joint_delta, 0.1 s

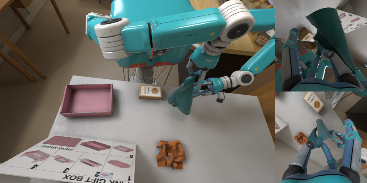R joints 125 16 -67 72 117 -101 8, 356 91 1085, 0 0 -100, 19 98 0, 0, tips 0 -5 124, 76 0 121, 0 7 124, -75 0 122. L joints 110 87 -129 129 17 32 -36, 353 169 920, 3 -93 -37, 100 3 0, 0, tips 0 4 125, 75 0 122, 0 -7 128, -76 0 122. Torso joints 335. Base. Camera 619 -178 1488, -46 10 -88, 13 99 5

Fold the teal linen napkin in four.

R499498499506500505507500t500517489i500500500m500479486r500500500 L569514467483369531635500t500482488i501500500m500530482r499500500 B500500500
